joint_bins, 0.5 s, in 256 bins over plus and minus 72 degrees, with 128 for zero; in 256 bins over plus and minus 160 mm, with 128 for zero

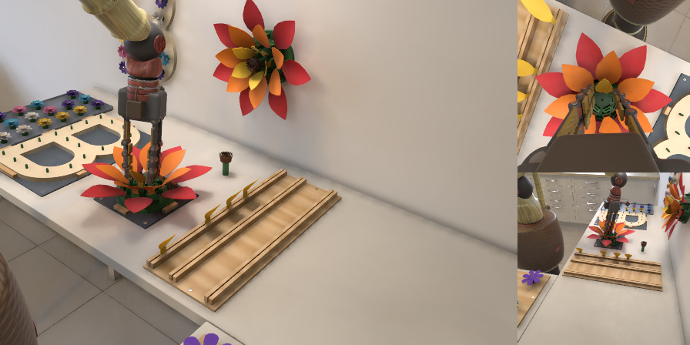R joints -16 7 45 84 -4 56 161, 512 119 76, -17 -12 -98, -62 79 1, 40. Torso joints 217. Base. Camera 53 -737 647, 59 62 -51, 74 -66 6

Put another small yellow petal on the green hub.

129 124 125 130 128 132 124 78 128 128 128 128
